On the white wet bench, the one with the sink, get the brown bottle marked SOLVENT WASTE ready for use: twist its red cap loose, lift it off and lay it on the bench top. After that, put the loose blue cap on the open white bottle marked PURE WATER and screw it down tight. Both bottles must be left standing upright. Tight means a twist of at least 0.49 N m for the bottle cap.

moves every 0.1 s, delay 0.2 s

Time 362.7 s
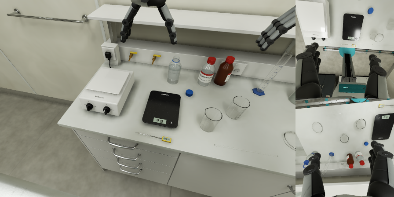C548 R607553347500600500403500524126t500425645i523574647m500574647r477574647e633509267 L504551357500600500597500476126t500576645i523426647m500426647r477426647e427506328

hold
B500497501
B500489505
B500479511
B500468516
B499458520
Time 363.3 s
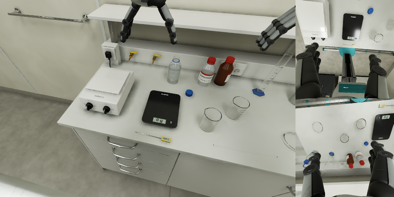C548 R607553347500600500403500524126t500425645i523574647m500574647r477574647e634509266 L504551357501600500597499476126t500576645i523426647m500426647r477426647e428506328

B498450524
B498444527
B496439530
B494436531
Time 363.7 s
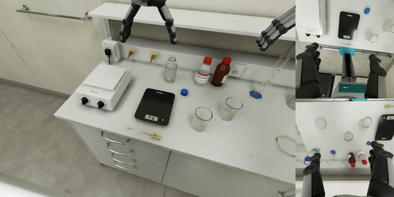C548 R607553347500600500403500524126t500425645i523574647m500574647r477574647e633509267 L504551357500600500597500476126t500576645i523426647m500426647r477426647e427507329

B493434532
B491435532
B489438531
B489442529
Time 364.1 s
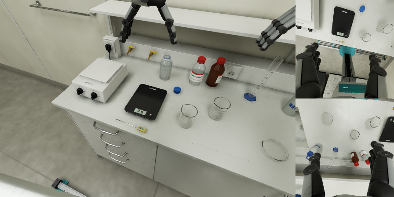C548 R607553347500600500403500524126t500425645i523574647m500574647r477574647e632509267 L504551357500600500597500476126t500576645i523426647m500426647r477426647e427506328

B490447526
B489455523
B490464518
B493473514
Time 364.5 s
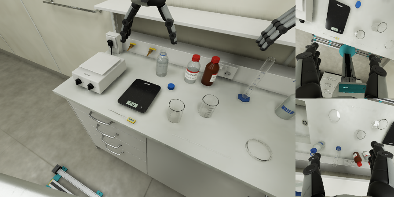C548 R607553347500600500403500524126t500425645i523574647m500574647r477574647e630509267 L504551357500600500597500476126t500576645i523426647m500426647r477426647e425506331

B495483509
B498493504
hold
hold
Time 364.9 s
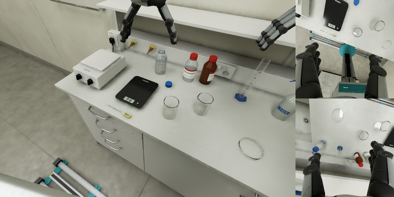C547 R607553347500600500403500524126t500425645i523574647m500574647r477574647e632509267 L504551357500600500597500476126t500576645i523426647m500426647r477426647e426507329

hold
hold
hold
hold
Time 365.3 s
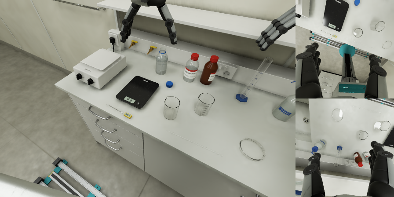C548 R607553347500600500403500524126t500425645i523574647m500574647r477574647e633509267 L504551357500600500597500476126t500576645i523426647m500426647r477426647e427506328

hold
hold
hold
R500503503502499500500t500502500i500498500m500498500r500498500 L500501501500502500500t500498500i500502500m500502500r500502500
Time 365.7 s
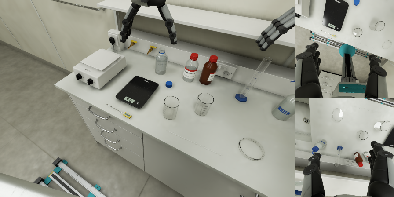C548 R607553347500600500403500524126t500425645i523574647m500574647r477574647e633509266 L504551357500600500597500476126t500576645i523426647m500426647r477426647e427506328

R500508506505498500500t500507500i500492500m500492500r500492500 L501502504500505500500t500492500i500508500m500508500r500508500
R500516512508496501500t500512500i500488500m500488500r500488500 L501503509500509500500t500488500i500512500m500512500r500512500
R499522518512494501500t500511500i500489500m500489500r500489500 L501505512500513500500t500489500i500511500m500511500r500511500
R499527523515493501500t500509499i500491499m500491499r500491499 L501506515500517500500t500491500i500511500m500511500r500511500
